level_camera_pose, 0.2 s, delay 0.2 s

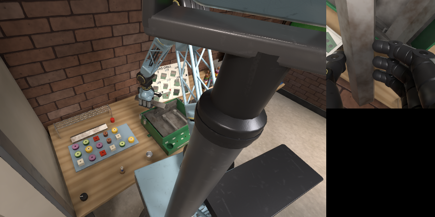R -39 795 887, 6 98 17, -36 19 -92, 49, tips 0 -77 179, 30 -5 166, 0 -5 166, -30 -4 166. Base. Camera 947, 6 68 73, 100 -9 0
R490699472506598517464519408049t500500500i500500500m500500500r500500500 B500500500

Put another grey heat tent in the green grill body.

R503697465511598516446520418034t500526503i500492495m500491495r500490494
